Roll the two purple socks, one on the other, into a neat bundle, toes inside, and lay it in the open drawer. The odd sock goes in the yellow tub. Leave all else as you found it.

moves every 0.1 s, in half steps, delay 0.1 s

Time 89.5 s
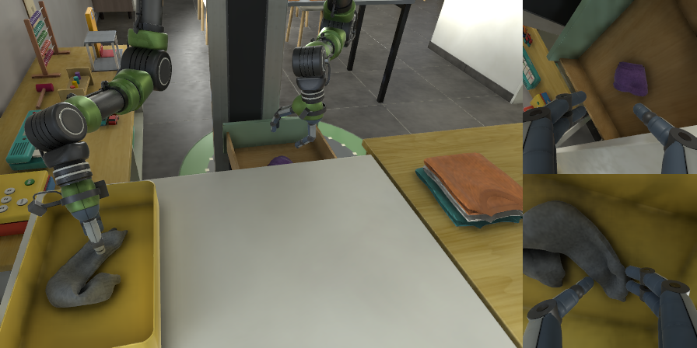C539 R424645373500600500449500586045t500468645i512531647m488530647e433598475 L527647475459589520581545461066t500542645i512459647m488459647e566595555

R502450526t500490500i500510500m500510500
R504426538t500496500i500504500m500503500
R507400550t500490500i500511500m500511500
R508384557t500491500i500510500m500510500
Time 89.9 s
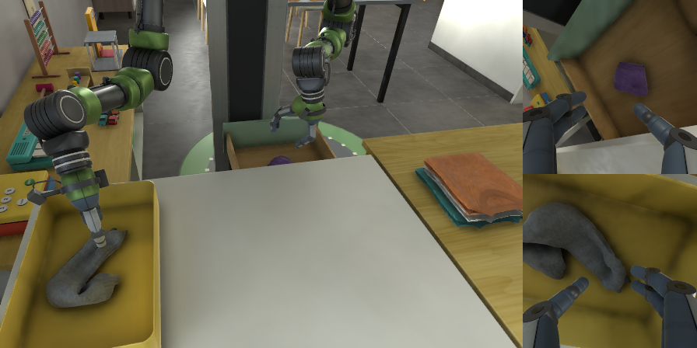C539 R424639375500600500449500586061t500460646i512538647m488538647e433599477 L527647475459589520581545461066t500542645i512459647m488459647e566595555

R508382559
R505392554
R506414544t500498500
R504438534
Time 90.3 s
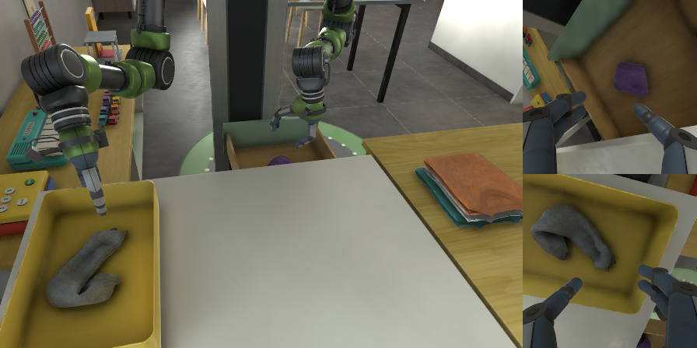C539 R425622384500600499449501586079t500452646i512548647m488547647e433600480 L527647475459589520581545461066t500542645i512459647m488459647e566595555

R501462520
hold
R501494506
hold
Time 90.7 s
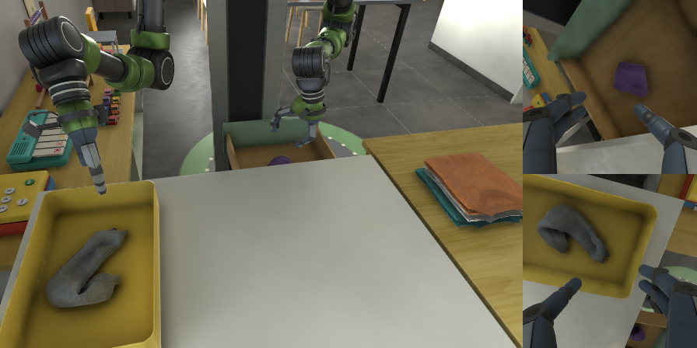C539 R426614387500600500449500586080t500451646i512548647m488548647e433600479 L527647475459589520581545461066t500542645i512459647m488459647e566595555

hold
hold
hold
hold
